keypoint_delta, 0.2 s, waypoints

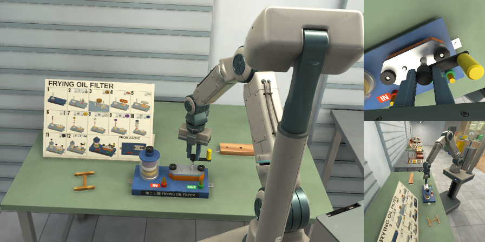R 82 930 1219, 0 100 -1, 94 0 -35, 22. Base. Camera 1060, 2 54 84, 100 -4 0

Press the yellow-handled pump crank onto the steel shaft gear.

R498502499509500496491500505 B500500500
